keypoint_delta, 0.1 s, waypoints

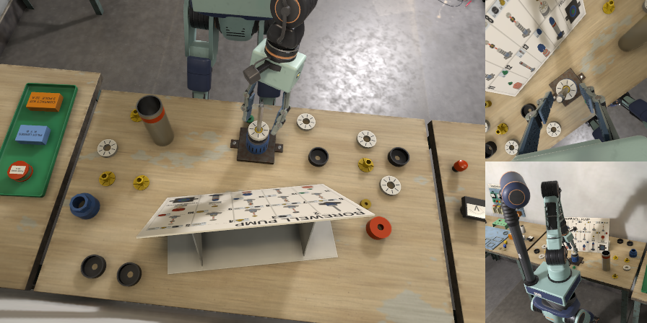R 53 653 395, -14 96 -24, -88 -1 48, 64. Base. Camera 784, 1 92 40, 100 -1 0

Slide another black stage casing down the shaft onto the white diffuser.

R507489511510501496490500506 B500499500
